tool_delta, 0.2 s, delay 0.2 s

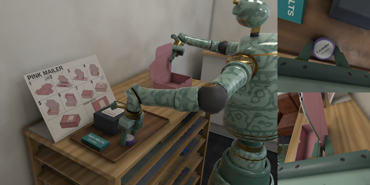R 207 439 1560, -45 50 -74, -85 0 52, 8. L -35 586 874, -14 98 11, 57 -1 82, 57. Base. Camera 606, 1 39 92, 100 -2 0

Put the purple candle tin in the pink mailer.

R500500500500500500492 L502500484500500500497 B500500500
